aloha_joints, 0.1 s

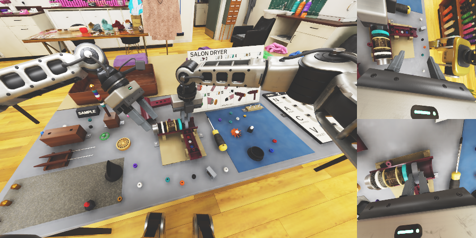R joints 91 13 -102 80 -87 79 52, 476 -19 75, 0 -1 -100, 25 -97 1, 13. L joints 80 52 -77 109 -59 75 -35, 366 95 182, -27 -60 -75, -95 6 29, 60. Torso joints 384. Base. Head 1 47. Camera 120 2 455, 68 2 -73, 2 -100 0
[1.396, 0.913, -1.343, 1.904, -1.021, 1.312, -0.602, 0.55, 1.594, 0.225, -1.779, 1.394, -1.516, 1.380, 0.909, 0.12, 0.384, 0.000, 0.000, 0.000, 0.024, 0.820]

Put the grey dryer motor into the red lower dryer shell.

[1.396, 0.913, -1.343, 1.904, -1.021, 1.312, -0.602, 0.54, 1.586, 0.225, -1.783, 1.393, -1.522, 1.372, 0.909, 0.07, 0.384, 0.000, 0.000, 0.000, 0.024, 0.820]
